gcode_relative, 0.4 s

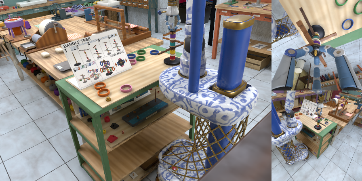R 407 -219 1114, 1 -1 -100, 57 -82 1, 28, tips 0 -22 146, 16 7 147, -23 13 147. Base. Camera -629 960 1560, 67 -53 -51, -65 -76 -7

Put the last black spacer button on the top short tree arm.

G91 G1 X0.0 Y0.0 Z0.0 A0.0 B0.0 C0.0 S56.2
M100 (thumb) 0.0 -20.3 3.5
M100 (index) 25.1 14.1 5.4
M100 (middle) -19.2 10.9 4.8
